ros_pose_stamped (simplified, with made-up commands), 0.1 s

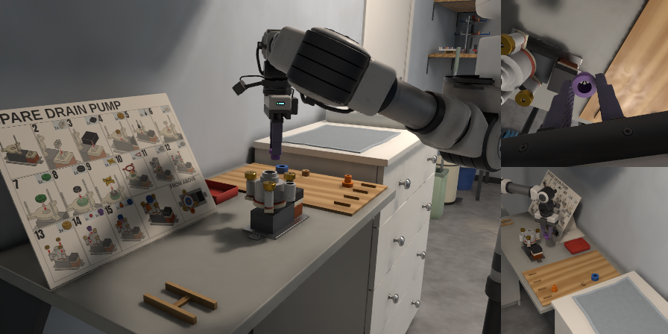R 630 -101 150, 1 0 -100, 34 -94 0, 28. Base. Camera 419 858 363, 26 -93 -26, -96 -27 1
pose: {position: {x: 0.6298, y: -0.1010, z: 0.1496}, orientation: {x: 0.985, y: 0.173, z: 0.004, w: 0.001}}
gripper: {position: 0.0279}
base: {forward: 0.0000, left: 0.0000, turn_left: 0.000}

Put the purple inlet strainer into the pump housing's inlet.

pose: {position: {x: 0.6238, y: -0.0539, z: 0.1716}, orientation: {x: 0.985, y: 0.173, z: 0.003, w: -0.002}}
gripper: {position: 0.0180}
